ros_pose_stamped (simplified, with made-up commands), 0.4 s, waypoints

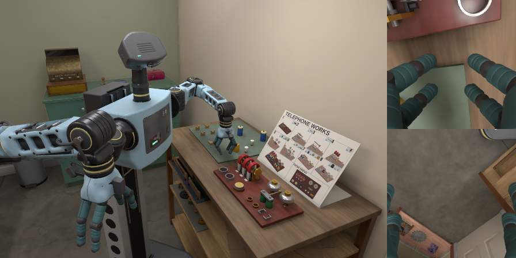R 249 -459 311, -1 1 -100, 0 100 1, 112, tips 19 -66 131, 19 66 131, -19 66 131, -19 -66 131. L 295 328 95, 0 0 -100, -83 -56 0, 31, tips 19 24 132, 19 -23 131, -19 -23 131, -19 23 131. Base. Camera 598 -796 735, -35 84 -41, 92 38 -1
right_pose: {position: {x: 0.2494, y: -0.4591, z: 0.3114}, orientation: {x: 0.000, y: -1.000, z: -0.004, w: 0.003}}
right_gripper: {position: 0.1117}
right_thumb: {thumb_x: 0.0186, thumb_y: -0.0659, thumb_z: 0.1311}
right_index: {index_x: 0.0186, index_y: 0.0657, index_z: 0.1312}
right_middle: {middle_x: -0.0186, middle_y: 0.0657, middle_z: 0.1312}
right_ring: {ring_x: -0.0186, ring_y: -0.0657, ring_z: 0.1312}
left_pose: {position: {x: 0.2945, y: 0.3279, z: 0.0953}, orientation: {x: 0.882, y: -0.471, z: 0.002, w: 0.000}}
left_gripper: {position: 0.0305}
left_thumb: {thumb_x: 0.0188, thumb_y: 0.0238, thumb_z: 0.1315}
left_index: {index_x: 0.0186, index_y: -0.0229, index_z: 0.1312}
left_middle: {middle_x: -0.0186, middle_y: -0.0231, middle_z: 0.1312}
left_ring: {ring_x: -0.0186, ring_y: 0.0228, ring_z: 0.1312}
base: {forward: 0.0000, left: 0.0000, turn_left: 0.000}

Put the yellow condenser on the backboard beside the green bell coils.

right_pose: {position: {x: 0.2494, y: -0.4588, z: 0.3116}, orientation: {x: 0.000, y: -1.000, z: -0.003, w: 0.002}}
right_thumb: {thumb_x: 0.0186, thumb_y: -0.0658, thumb_z: 0.1312}
left_pose: {position: {x: 0.2965, y: 0.4971, z: 0.0872}, orientation: {x: 0.972, y: -0.235, z: 0.001, w: -0.002}}
left_gripper: {position: 0.0309}
left_index: {index_x: 0.0186, index_y: -0.0234, index_z: 0.1314}
left_middle: {middle_x: -0.0186, middle_y: -0.0236, middle_z: 0.1313}
left_ring: {ring_x: -0.0186, ring_y: 0.0237, ring_z: 0.1317}
